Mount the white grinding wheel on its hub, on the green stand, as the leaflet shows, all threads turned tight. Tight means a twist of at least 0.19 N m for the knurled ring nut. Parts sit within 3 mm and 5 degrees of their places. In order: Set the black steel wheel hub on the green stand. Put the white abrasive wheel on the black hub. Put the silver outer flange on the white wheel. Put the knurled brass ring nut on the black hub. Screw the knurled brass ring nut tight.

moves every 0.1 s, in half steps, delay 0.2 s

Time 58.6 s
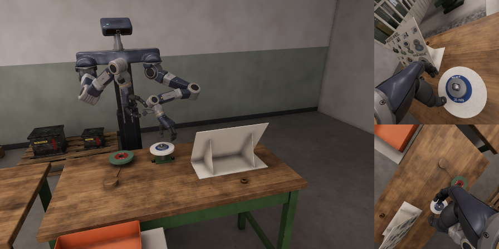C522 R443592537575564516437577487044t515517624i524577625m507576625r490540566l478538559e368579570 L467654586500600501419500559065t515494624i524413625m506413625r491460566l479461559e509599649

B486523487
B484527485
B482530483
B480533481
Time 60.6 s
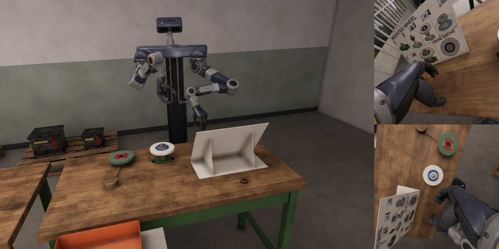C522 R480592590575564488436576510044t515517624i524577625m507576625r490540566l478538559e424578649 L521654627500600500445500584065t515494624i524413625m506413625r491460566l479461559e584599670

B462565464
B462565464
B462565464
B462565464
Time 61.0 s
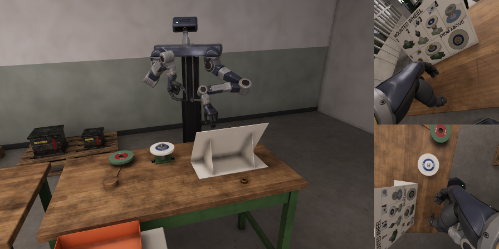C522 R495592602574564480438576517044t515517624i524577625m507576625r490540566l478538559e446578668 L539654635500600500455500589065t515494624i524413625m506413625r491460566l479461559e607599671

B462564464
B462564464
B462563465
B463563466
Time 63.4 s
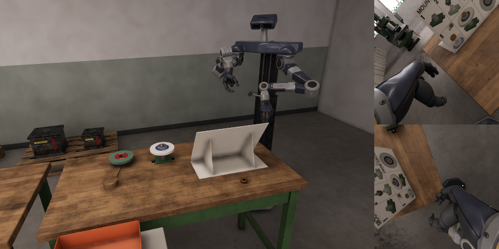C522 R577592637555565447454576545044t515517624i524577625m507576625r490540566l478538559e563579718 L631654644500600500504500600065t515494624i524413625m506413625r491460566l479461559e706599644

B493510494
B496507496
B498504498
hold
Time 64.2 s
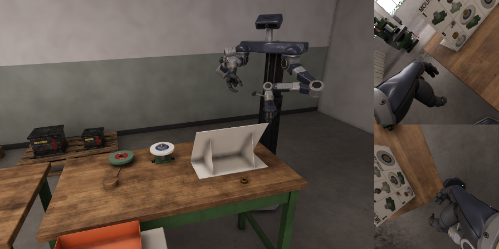C522 R581592638553565445455576547044t515517624i524577625m507576625r490540566l478538559e568579719 L635654643500600500506500600065t515494624i524413625m506413625r491460566l479461559e710599642

B500501500
B501504499
B502508497
B504513495
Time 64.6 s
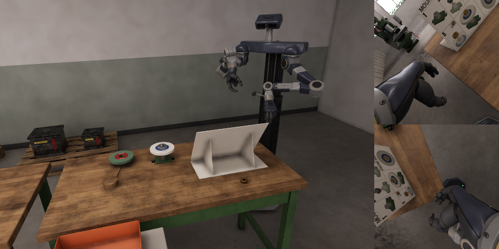C522 R581592638553565445455576546044t515517624i524577625m507576625r490540566l478538559e569578719 L636654643500600500506500600065t515494624i524413625m506413625r491460566l479461559e710599641

B505518493
B506522492
B507525491
B508529489
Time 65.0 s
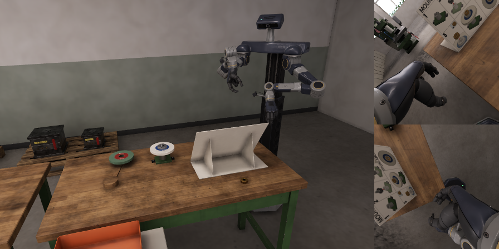C522 R582592634552564444456577547044t515517624i524577625m507576625r490540566l478538559e572578714 L637654638500600500508500600065t515494624i524413625m506413625r491460566l479461559e712599634

B509534488
B510538487
B511541485
B512544483
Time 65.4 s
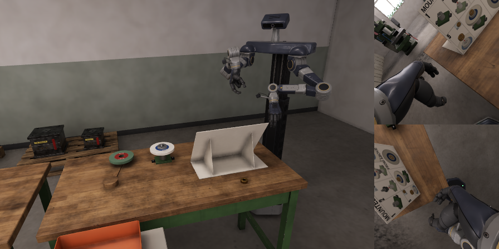C522 R585592625550564442458577549044t515517624i524577625m507576625r490540566l478538559e578578704 L640653627500600500511500599065t515494624i524413625m506413625r491460566l479461559e715599619

B513547483
B514550482
B515552481
B516555479
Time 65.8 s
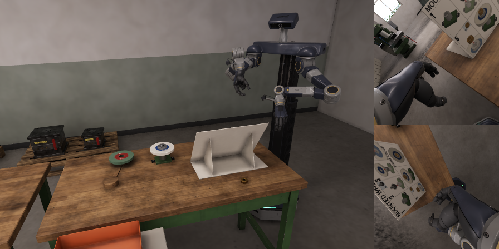C522 R589592611547564440460576551044t515517624i524577625m507576625r490540566l478538559e586578690 L644654611500600500516500599065t515494624i524413625m506413625r491460566l479461559e718599599

B516558479
B517560478
B518561478
B518562477
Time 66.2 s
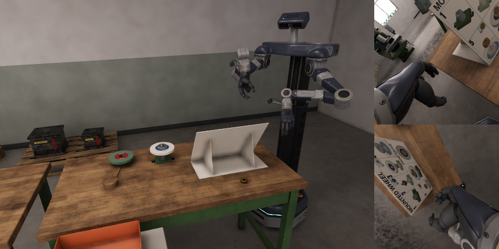C522 R592592593544564437464576553044t515517624i524577625m507576625r490540566l478538559e595578673 L647654590500600500523500597065t515494624i524413625m506413625r491460566l479461559e721599573

B518563477
B518564476
B518565476
B518565476
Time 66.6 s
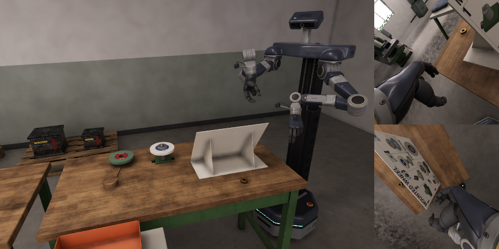C522 R595592574539565434467576556044t515517624i524577625m507576625r490540566l478538559e603578653 L649654566500600500529500596065t515494624i524413625m506413625r491460566l479461559e722599544

B519564477
B519564477
B518564477
B517563477
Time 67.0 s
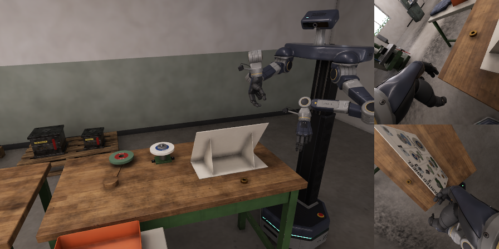C522 R597592553534565432471576558044t515517624i524577625m507576625r490540566l478538559e610578632 L650654542500600500536500593065t515494624i524413625m506413625r491460566l479461559e720599514

B517561477
B517559478
B517558479
B516556480
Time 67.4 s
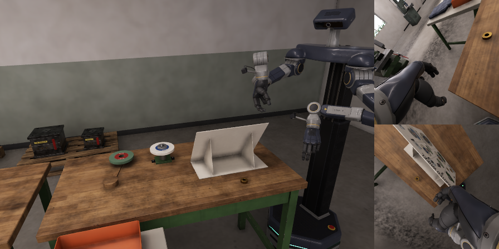C522 R597592534529565429476576560044t515517624i524577625m507576625r490540566l478538559e615579611 L649654519500600500543500590065t515494624i524413625m506413625r491460566l479461559e717599487

B515553480
B514550481
B513548482
R502498507 B512545484
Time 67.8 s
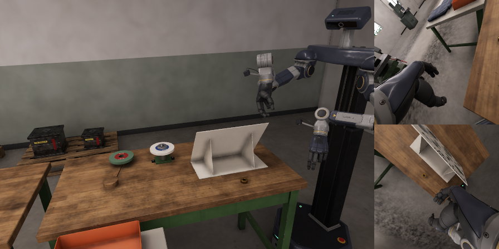C522 R595592516525565428479576561044t515517624i524577625m507576625r490540566l478538559e619579593 L647654498500600500548499588065t515494624i524413625m506413625r491460566l479461559e713599463

B512541485
B511537486
B509534488
B508531489
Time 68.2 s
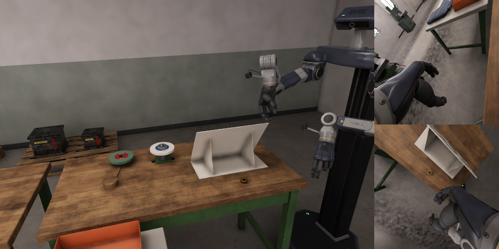C522 R593592503521565427482576562044t515517624i524577625m507576625r490540566l478538559e620579579 L644654482500600500553500585065t515494624i524413625m506413625r491460566l479461559e708599444

B507526490
B506522492
B505518494
B504514495
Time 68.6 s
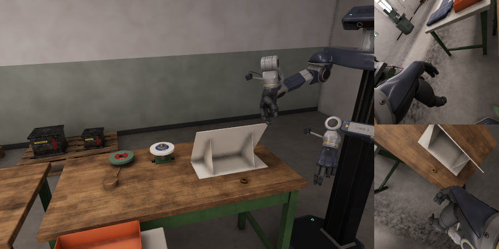C522 R592592494519565426484576563044t515517624i524577625m507576625r490540566l478538559e621579570 L642654471500600500555499583065t515494624i524413625m506413625r491460566l479461559e705599432

B502509496
B501505498
hold
hold
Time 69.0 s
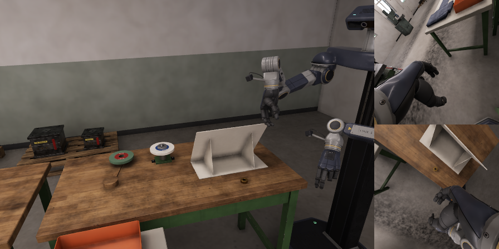C522 R591592490518565426485576563044t515517624i524577625m507576625r490540566l478538559e622579567 L641654467500600500556499583065t515494624i524413625m506413625r491460566l479461559e704599428

hold
hold
hold
R496518507506492502500t500497500i500503500m500503500
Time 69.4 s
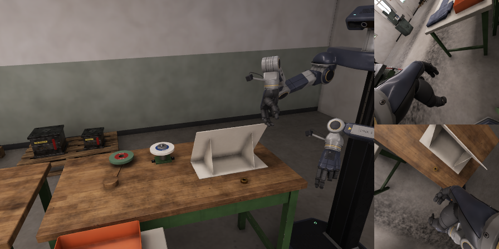C522 R591592491518564426485576563044t515517624i524577625m507576625r490540566l478538559e622579566 L641654467500600500556500583065t515494624i524413625m506413625r491460566l479461559e704599428

R491540516512484505500
R487558524516480506500
R482568527519476506500
R482572527520472507500
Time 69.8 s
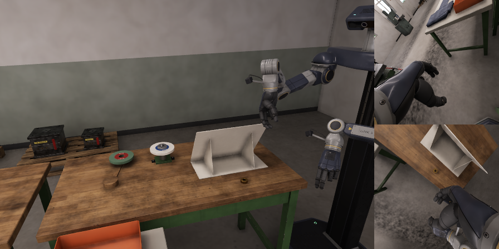C522 R590598492522569431479572566049t515515624i524579625m507579625r490540566l478538559e622580567 L641654467500600500556500583065t515494624i524413625m506413625r491460566l479461559e704599428

R482574527521472510500
R483576525521472513500
R485576527519472514500
R485574527518472513500e502518510
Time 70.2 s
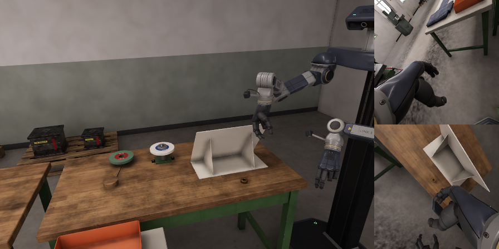C522 R585615498530580448460560570050t515514624i524579625m507579625r490540566l478538559e622583567 L641654467500600500556500583065t515494624i524413625m506413625r491460566l479461559e704599428

R483574528517474514500
R483574528517474517500
R485576527517472517500
R486574525515472516500
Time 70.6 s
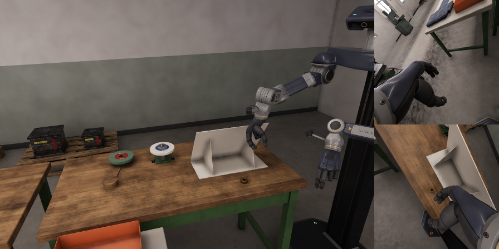C522 R582633504530589466440545566050t515514624i524579625m507579625r490540566l478538559e623589570 L641654467500600500556500583065t515494624i524413625m506413625r491460566l479461559e704599428

R486574525514472518500
R486576528513472519500
R486576528511472521500e507532525
R486576528510472522500e507530525
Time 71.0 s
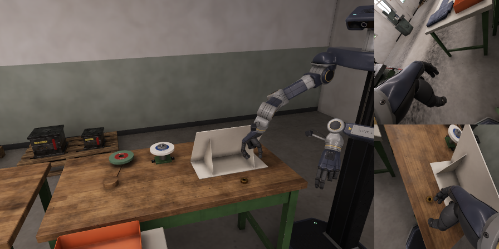C522 R578650510524596484422529556050t515514624i524579625m507579625r490540566l478538559e625597574 L641654467500600500556500583065t515494624i524413625m506413625r491460566l479461559e704599428

R486576528510474522500e510532525
R488576526508474521500e513534525
R488570526507474519500e513532525
R492556522505478518500e513526522
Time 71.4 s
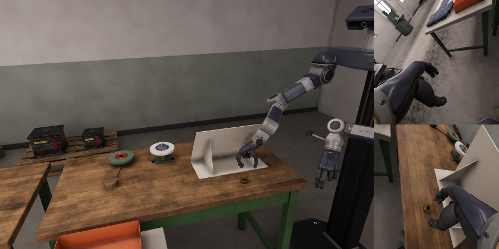C522 R574667516511599495409512539050t515514624i524579625m507579625r490540566l478538559e627604580 L641654467500600500556500583065t515494624i524413625m506413625r491460566l479461559e704599428

R495540517502486513500e508518515
R499520510500492506500
R499504504500498503500
hold
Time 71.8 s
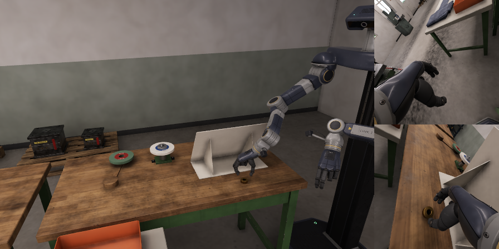C522 R571679520501600500403501526050t515514624i524579625m507579625r490540566l478538559e629608584 L641654467500600500556500583065t515494624i524413625m506413625r491460566l479461559e704599428

hold
R506518500
R508536499t500501500
R507540501t501506500i500498500m500498500l501501500
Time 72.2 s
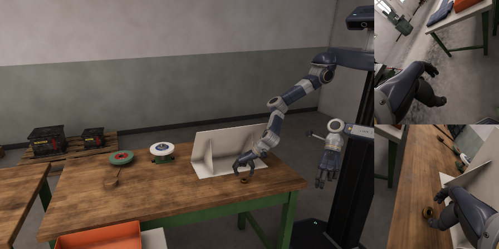C522 R571679520500600500403500526050t515514624i524579625m507579625r490540566l478538559e629608583 L641654467500600500556500583065t515494624i524413625m506413625r491460566l479461559e704599428

R503532500t500502500
R502518501t501505500i500498500m500498500
Rt500499500
hold
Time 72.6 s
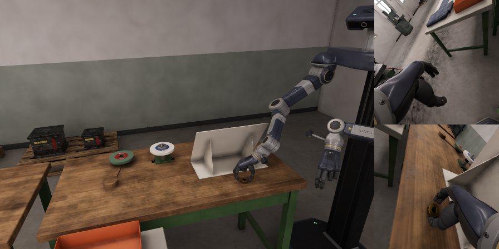C522 R572687519500600500403500526045t515518624i524578625m507578625r490540566l479539559e631610580 L641654467500600500556500583065t515494624i524413625m506413625r491460566l479461559e704599428

Rt500503500i500496500m500496500
Rt500509500i500489500m500489500
Rt500506500i500498500m500497500
Rt500499500i500498500m500498500
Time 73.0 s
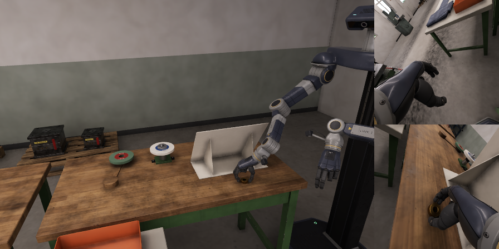C522 R572687519500600500403500526038t515521624i524573625m507573625r490540566l479539559e631610580 L641654467500600500556500583065t515494624i524413625m506413625r491460566l479461559e704599428

Rt500504499i500498500m500497499
Rt501514497i499491499m499491498r500500498l500500498
Rt502523494i499488497m499488496r500500497
Rt501518496i499492498m500491497l500500497
Rt501518496i499491498m500490497r500500497
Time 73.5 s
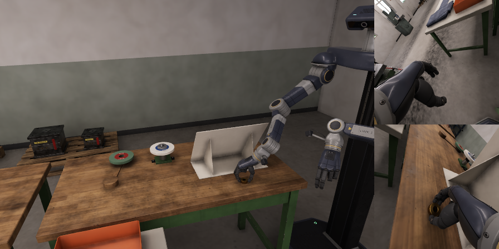C522 R572687519500600500403500526032t515523624i524570625m506570625r490540565l479539558e631610580 L641654467500600500556500583065t515494624i524413625m506413625r491460566l479461559e704599428

Rr500500497l501501498
Rt501519495l501501498
Rr500500497l500501498
Rt501520495l500500498
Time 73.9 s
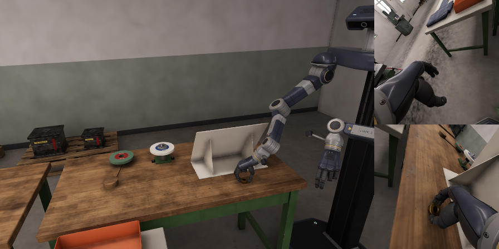C522 R572687519500600500403500526031t515523624i524569625m506570625r490540561l479540555e631610580 L641654467500600500556500583065t515494624i524413625m506413625r491460566l479461559e704599428

R503494503t502521495i498490498m500489497r500501497l500500498 L502498504
R503470503t502521494m500489496l500501498 L500496506
R502442504499498502500m500488496 L501494508
R502416510499494502500t502523494i499489497r499501498l500501499e477478538 L501494511
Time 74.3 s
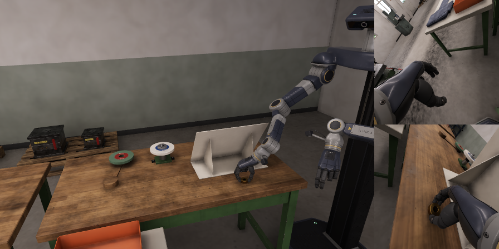C522 R572685519500600500403500526031t515524624i524569626m506570626r490541558l479541552e631610581 L641653467500600500556500583065t515494624i524413625m506413625r491460566l479461559e704599428

R504400517502490501500t502524493i499488496m499487495l500501499 L499492513
R506394524502484501500r500501499 L498490514
R506394527500480500500i498489497r500502499 L500490516
R508396528500480500500e481468552 L498490517
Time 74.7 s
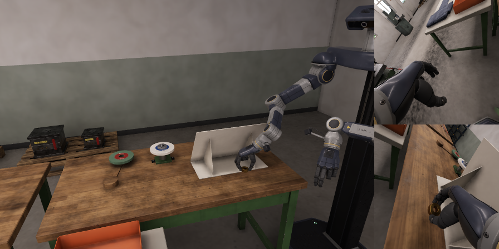C522 R573665522499600500402499518031t515524624i524569625m506570625r490542556l478542551e627606592 L640652469500600500556500583065t515494624i524413625m506413625r491460566l479461559e702600429

R508396528500480500500e481462549 L497488519
R509396529500478500500e485464548 L497488519
R509396532500478500500e488464548 L497486519
R508400539500478500500e491462550 L496486520
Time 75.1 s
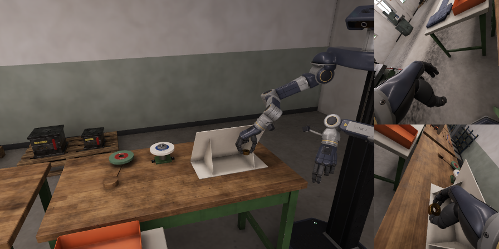C522 R574646527498600499400498505031t515524624i523569625m505570625r490543556l478542551e624601601 L639650473500600500556500583065t515494624i524413625m506413625r491460566l479461559e699601430

R512404547501476498500e497464556 L497486521
R514412560501472498500e506468566 L497486521
R516424573501472498500e516476575 L497486521
R518442585501472496500e528486583 L497486521
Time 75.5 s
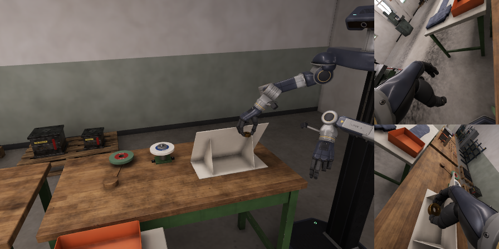C522 R576622538498600500401498484031t515524624i523569625m505570625r490543556l478542551e623591617 L638647477500600500556500583065t515494624i524413625m506413625r491460566l479461559e693602433

R519462594501470496500e541496587 L496486520
R519482599501472496500e555508586 L496488520
R520500602502472494500e565516581 L497488519
R520518602502472494500e573524572 L500490516
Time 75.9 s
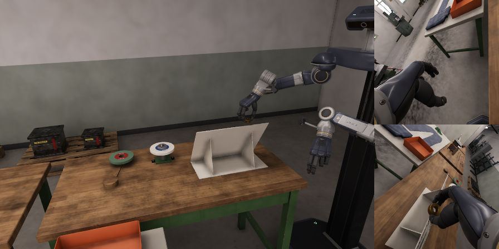C522 R580613558501600500407501463031t515524624i523569625m505570625r490543556l478542551e632590636 L637644482500600500556500583065t515494624i524413625m506413625r491460566l479461559e688603435

R518530598501472496500t501525493i499488497e578532560 L498490514
R517546590501472498500e581538547 L498490511e481492507
R514560581500474500500e582542534 L498492509e480486501
R510574570499474502500e575546521 L499494507e482484500
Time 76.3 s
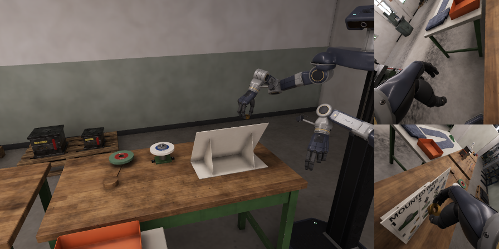C522 R584620579503600502417503445031t514524624i524569625m505570625r490543556l478542551e650597649 L636642485500600500556500583065t515494624i524413625m506413625r491460566l479461559e684602438

R508580555497476503500e567546508 L500496506e482482500
R505568539497482503500 L500496506e484482500
R505550525499488504500t502524493i498489497m501488496 L500496503e487484499
R504526511500494503500 Le493490499
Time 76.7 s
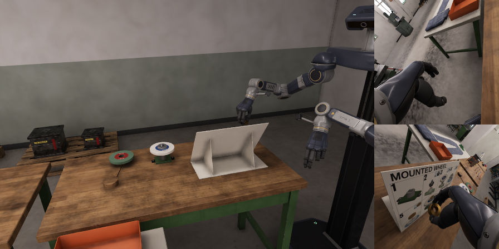C522 R585636592501600500427501431031t514524624i524569625m505570625r490543556l478542551e664607652 L635641487500600500556500583065t515494624i524413625m506413625r491460566l479461559e680599438

R503506503
L503498500
hold
hold
hold
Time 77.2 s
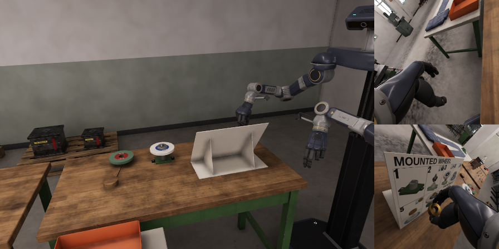C522 R585640594500600500429500430031t514523624i524569625m507570625r490543556l478542551e666608652 L635641487500600500556500583065t515494624i524413625m506413625r491460566l479461559e679597438

R503498497t503523493m499488496 L504500498
R504498495
L503500497
hold
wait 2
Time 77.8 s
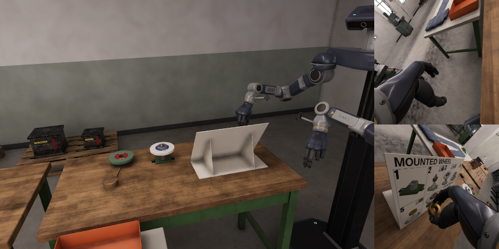C522 R585640593500600500429500430031t515524624i524569625m506570625r490543556l478542551e666608652 L635641487500600500556500583065t515494624i524413625m506413625r491460566l479461559e679597437

B500499500
B499496502
Rt503524493m500487496 B497492504
B496487506
L505498504499500502500 B495482508
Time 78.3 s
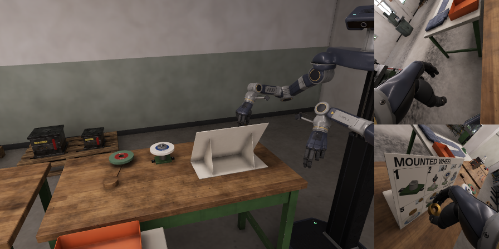C522 R585640593500600500429500429031t515524624i524569625m506570625r490543556l478542551e666608653 L635641487500600500556499583065t515494624i524413625m506413625r491460566l479461559e680597439

B493478510
B492474511
B491470513
B490466515
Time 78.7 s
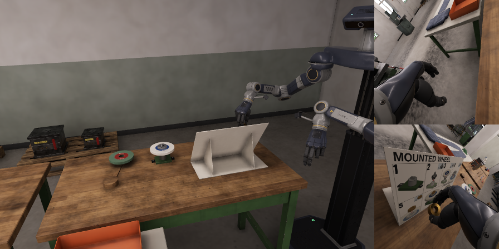C522 R584640599500600500431500427031t515523624i524569625m506570626r490543556l478542551e663608661 L638641494500600500554500584065t515494624i524413625m506413625r491460566l479461559e683597447

R502498501 B489462517
B488459519
Rt502523493m500488495 B487455521
B486452522
